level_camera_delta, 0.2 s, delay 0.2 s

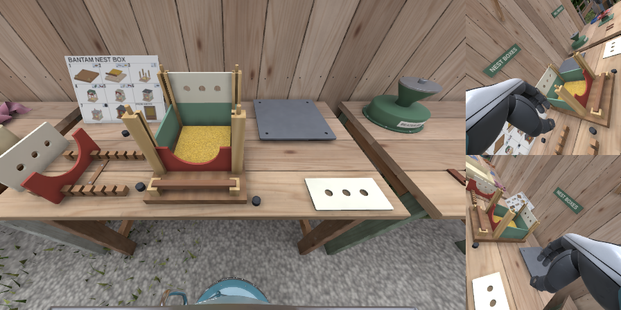R 401 125 202, -14 97 20, -54 -25 80, 33, tips 15 23 125, 24 71 126, 6 71 126. L -400 122 203, 13 97 21, -55 25 -80, 22, tips 15 -29 124, 24 -66 125, 6 -65 125. Base. Head 0 48. Camera 496, 0 74 67, 100 0 0

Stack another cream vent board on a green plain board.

R500501503500500500501t500500500i500500500m500500500 L500501503500500500499t500500500i500500500m500500500 B485495500
